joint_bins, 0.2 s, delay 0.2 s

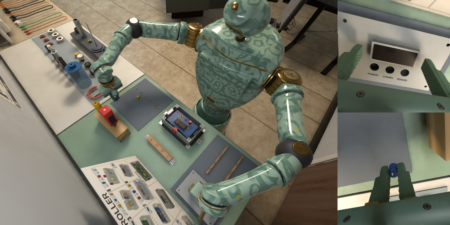R joints 115 49 -108 77 -111 100 -95, 587 -358 931, 1 0 -100, 100 0 1, 14. L joints 106 33 -101 60 129 -101 58, 641 286 904, 0 0 -100, 1 -100 0, 96. Torso joints 247. Base. Camera 739 198 1616, -36 -35 -86, -70 72 0

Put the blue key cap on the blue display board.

129 123 134 157 127 129 155 0 128 128 128 128 128 128 128 222 128 128 128 128
